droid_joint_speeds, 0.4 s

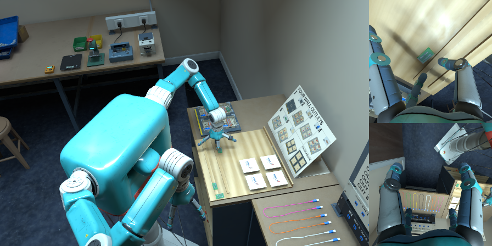R joints 96 53 -49 103 113 -114 -11, 382 -172 1314, 0 0 -100, 0 100 0, 126, tips 0 -73 123, 72 0 123, 0 72 123, -72 0 123. L joints -20 83 -19 122 -117 62 -24, 215 476 879, 0 -1 -100, 54 -84 1, 34, tips 0 29 123, 102 0 103, 0 -19 123, -99 0 106. Torso joints 568. Base. Camera 682 -598 2170, -38 62 -69, 88 47 -7

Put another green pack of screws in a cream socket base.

[0.00, 0.00, 0.00, 0.00, 0.00, 0.00, 0.00, 0.00, 0.000, 0.000, 0.000, 0.000, 0.000, 0.000, 0.000, 0.000, 0.000, 0.000, 0.000, 0.000, 0.13, -0.01, -0.04, -0.03, 0.05, 0.07, -0.12, 0.69, 0.000, 0.000, 0.000, 0.000, 0.000, 0.000, 0.000, -0.008, -0.002, 0.000, 0.000, 0.000, 0.000, 0.000, 0.000, 0.000]
